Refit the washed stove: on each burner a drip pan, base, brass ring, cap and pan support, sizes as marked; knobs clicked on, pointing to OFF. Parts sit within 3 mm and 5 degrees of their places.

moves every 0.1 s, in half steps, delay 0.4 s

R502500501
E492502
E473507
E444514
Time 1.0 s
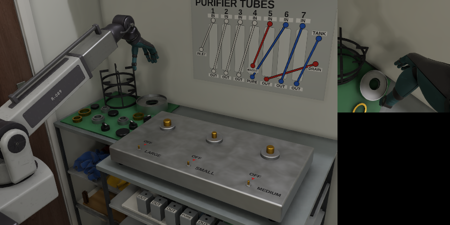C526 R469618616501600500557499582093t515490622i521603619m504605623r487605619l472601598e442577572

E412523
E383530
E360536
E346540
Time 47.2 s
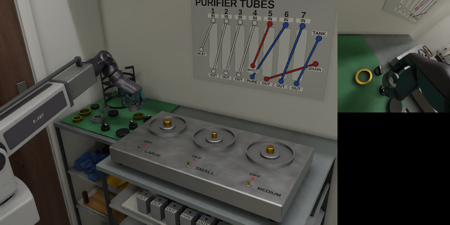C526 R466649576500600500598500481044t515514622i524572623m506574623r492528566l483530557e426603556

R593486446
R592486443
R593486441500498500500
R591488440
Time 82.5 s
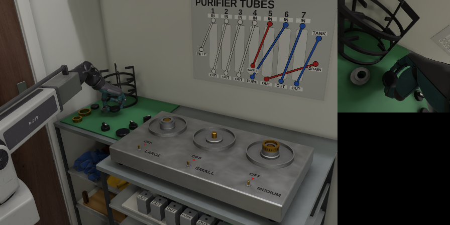C526 R436662605500600500591500542044t515515622i524574623m506574623r492529569l483530559e404613566

R590474447500506500500t501515497i499491499r500500497
R590476447498506499500t501514498m500491498
R591480445498506499500t500513498i499492499m500492498r500501498
R590482444501506498500t500512498i499493499m500493498
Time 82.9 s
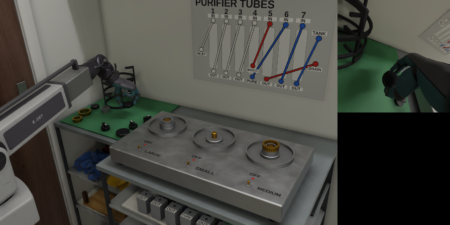C526 R455654594499600500593500538044t515515622i524574623m506574623r492528565l483531557e419607557

R591482442501506498500t500511498
R589482441500506500500i499494499
R588482439498506499500t500512498i499493499
R586482438498506499500t501515497m500492498
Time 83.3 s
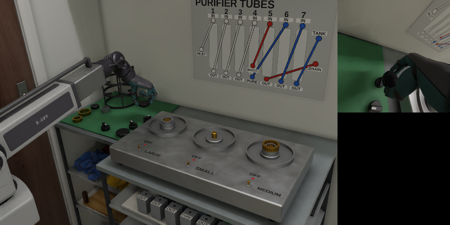C526 R474650582500600500594500534044t515514622i524574623m506574623r492529564l483531556e435603548

R586482438500506500500t501517497i499491499m500491498
R584482437501506498500
R584482434499506497500
R582482433498508499500t501515497
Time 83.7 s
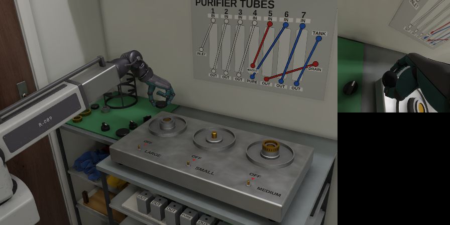C526 R493646568500600500595500530044t515514622i524574623m506574623r492529564l483531556e451600539

R580482432500508500500
R581484430500506500500t500513498i499493499m500492498
R579484429498506499500
R578482428498506499500t500512498m500493498
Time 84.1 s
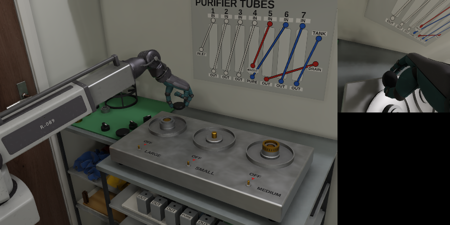C526 R511642554500600500597500525044t515514622i524574623m507574623r492529564l483531556e466596528

R574482426501506498500
R572482425501506498500t501514497m499492498
R573482424498506499500
R572482423498506499500t501515497i499492499
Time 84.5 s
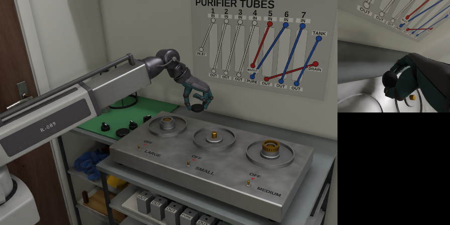C526 R528639538499600500598501521044t515514622i524574623m507574623r492529564l483531556e481593517

R572484423500508500500
R570484422500508500500
R568486421498506499500
R567488418499506497500
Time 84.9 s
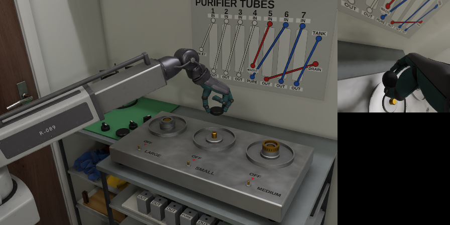C526 R544635522500600500599500516044t515515622i524574623m506574623r492529564l483531556e495590504

R567490418501506498500
R567492418500506500500
R567498418498506499500
R564506421498506499500
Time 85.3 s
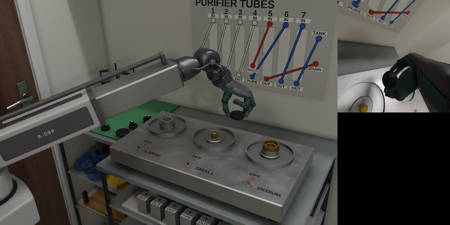C526 R559632504500600500599500512044t515515622i524574623m506574623r492529564l483531556e508587490

R551520435500506500500
R537532452
R520534476
R506528494
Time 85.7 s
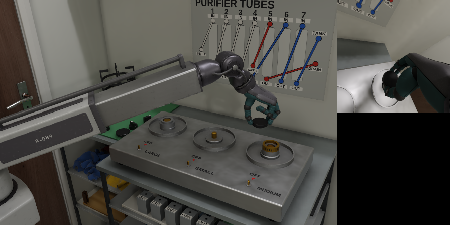C526 R573632486500600500600500507044t515515622i524574623m506574623r492529564l483531556e522587476

R499516502
hold
hold
hold
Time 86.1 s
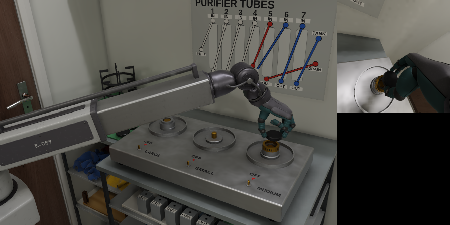C526 R578639479499600501600500506044t515515622i524574623m506574623r492529564l483531556e526593471

hold
hold
R498498504
Rt500514497
R498498504
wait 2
